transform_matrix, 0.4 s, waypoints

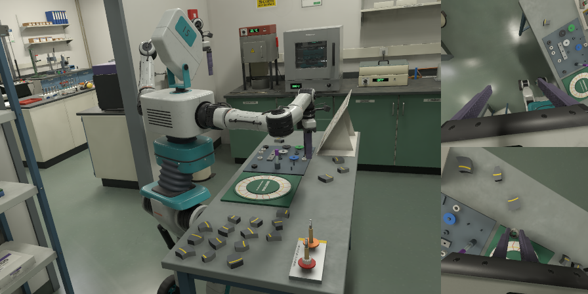R 329 -482 956, 1 0 -100, -75 -67 -1, 25. L 438 243 1277, 0 0 -100, 0 -100 0, 128. Base. Camera -933 -1236 1519, 66 67 -32, 69 -72 -10
right matrix: 0.665 -0.747 0.008 0.329 -0.747 -0.665 0.002 -0.482 0.004 -0.007 -1.000 0.956; gripper: 0.025
left matrix: 1.000 0.000 -0.001 0.438 0.000 -1.000 -0.002 0.243 -0.001 0.002 -1.000 1.277; gripper: 0.128
base: 0.000 0.000 0.000

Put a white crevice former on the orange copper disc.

right matrix: 0.664 -0.747 -0.001 0.213 -0.747 -0.664 0.000 -0.576 -0.001 0.001 -1.000 0.968; gripper: 0.020
left matrix: 1.000 0.000 0.000 0.438 0.000 -1.000 0.000 0.243 0.000 0.000 -1.000 1.277
